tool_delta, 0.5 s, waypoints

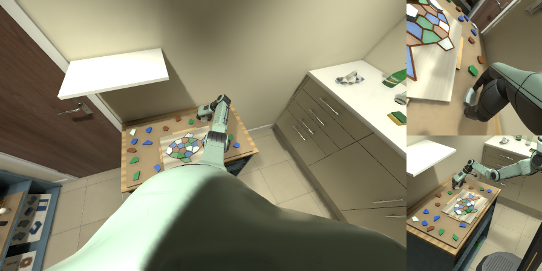R 7 820 656, 3 98 20, -99 0 16, 32, tips 19 21 149, 20 92 150, 8 52 89, -14 48 80. Base. Camera 862, 0 85 53, 100 0 0

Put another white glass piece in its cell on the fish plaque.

R501501503500500500493t501505500i500496500m500500500r500500500 B500500500
